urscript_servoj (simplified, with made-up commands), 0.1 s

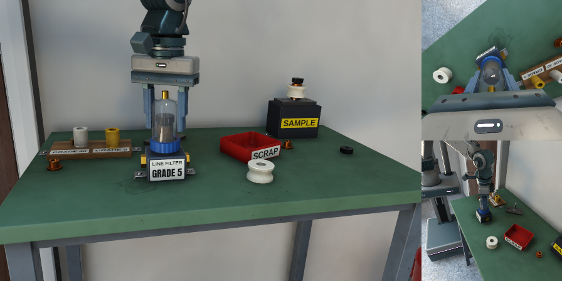R joints -15 42 23 75 -16 66 -33, 594 296 103, 0 1 -100, -95 31 0, 48. Torso joints 474. Camera 605 -290 266, 12 94 -32, 99 -11 5
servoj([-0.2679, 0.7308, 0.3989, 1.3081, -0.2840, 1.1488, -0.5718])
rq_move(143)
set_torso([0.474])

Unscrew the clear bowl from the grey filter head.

servoj([-0.1997, 0.7399, 0.5106, 1.3306, -0.3650, 1.1645, -1.0242])
rq_move(166)
